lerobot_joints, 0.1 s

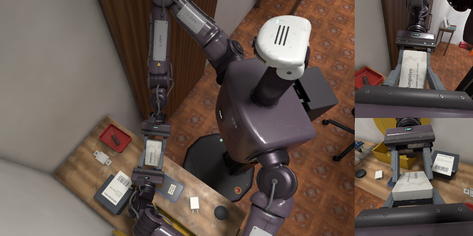R joints -50 136 29 135 4 -6 -86, 403 -3 153, 29 75 -59, 93 -36 1, 58. L joints 60 51 -67 103 -51 47 -140, 410 14 178, -34 -91 -25, -94 35 0, 57. Torso joints 735. Base. Camera 370 245 1024, -9 -39 -92, -97 23 0
{"right_j1.pos": -49.8, "right_j2.pos": 136.2, "right_j3.pos": 29.5, "right_j4.pos": 135.5, "right_j5.pos": 3.8, "right_j6.pos": -6.2, "right_j7.pos": -85.5, "right_grip.pos": 52, "left_j1.pos": 60.0, "left_j2.pos": 51.4, "left_j3.pos": -67.4, "left_j4.pos": 102.8, "left_j5.pos": -50.9, "left_j6.pos": 47.3, "left_j7.pos": -139.7, "left_grip.pos": 52, "t1.pos": 734.6, "forward.pos": 0.0, "left.pos": 0.0, "turn_left.pos": 0.0}

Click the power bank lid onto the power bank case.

{"right_j1.pos": -49.8, "right_j2.pos": 136.2, "right_j3.pos": 29.7, "right_j4.pos": 135.5, "right_j5.pos": 4.1, "right_j6.pos": -6.3, "right_j7.pos": -85.4, "right_grip.pos": 43, "left_j1.pos": 59.1, "left_j2.pos": 50.6, "left_j3.pos": -68.1, "left_j4.pos": 102.9, "left_j5.pos": -50.1, "left_j6.pos": 45.8, "left_j7.pos": -140.0, "left_grip.pos": 43, "t1.pos": 734.7, "forward.pos": -0.1, "left.pos": 0.0, "turn_left.pos": 0.0}
